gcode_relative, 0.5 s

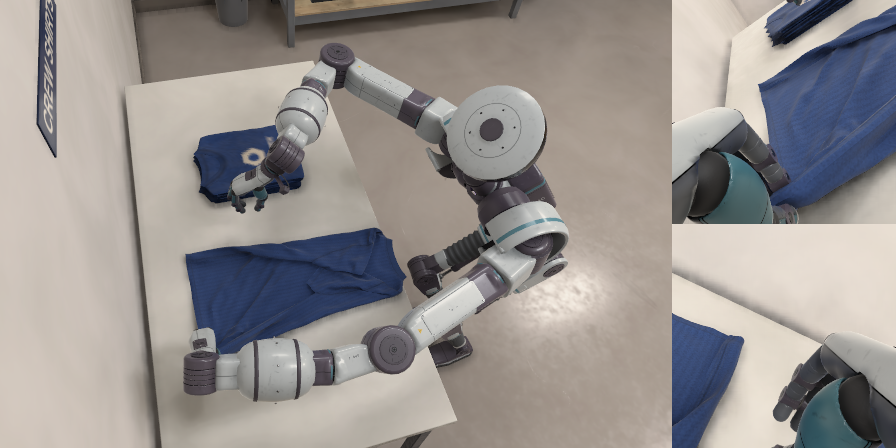R 775 -225 138, -1 0 -100, 96 -26 -1, 25, tips 21 35 153, 30 81 155, 6 81 155. L 975 204 70, 1 -1 -100, -8 100 -1, 0, tips 23 -51 151, 29 -71 154, 6 -71 153. Base. Camera 885 800 1509, -21 -53 -82, -96 29 6

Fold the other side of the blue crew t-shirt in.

T2 G91 G1 X-2.1 Y7.4 Z-8.8
